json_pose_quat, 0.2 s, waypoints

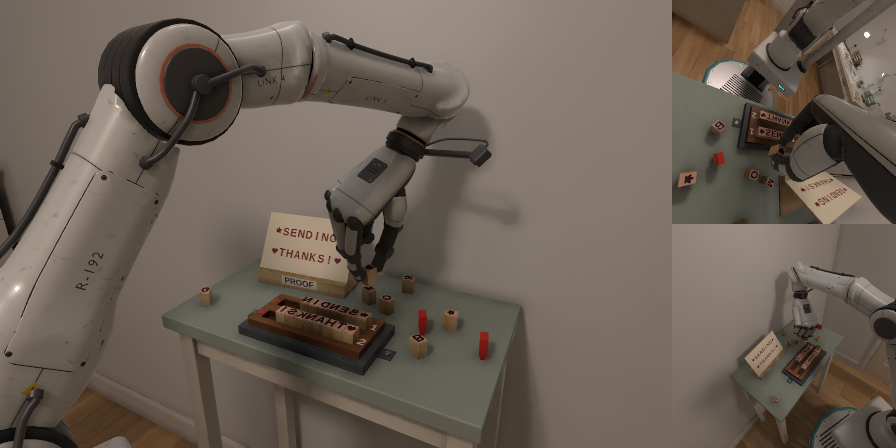R 571 82 929, 12 19 -97, -99 10 -10, 7, tips 21 46 177, 23 84 179, 9 63 91, -14 60 80, -31 59 73. Base. Camera 115 -397 1238, 60 73 -33, 77 -64 -3
{"arm": {"position": [0.571, 0.082, 0.929], "rotation": [0.108, -0.669, 0.734, 0.030], "gripper": 0.007, "thumb": [0.021, 0.046, 0.177], "index": [0.023, 0.084, 0.179], "middle": [0.009, 0.063, 0.091], "ring": [-0.014, 0.060, 0.080], "little": [-0.031, 0.059, 0.073]}, "base": [0.000, 0.000, 0.000]}

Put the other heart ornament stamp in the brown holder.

{"arm": {"position": [0.521, 0.115, 0.935], "rotation": [0.116, -0.757, 0.642, 0.026], "gripper": 0.000, "thumb": [0.022, 0.057, 0.174], "index": [0.024, 0.072, 0.175], "middle": [0.009, 0.063, 0.090], "little": [-0.031, 0.059, 0.072]}}
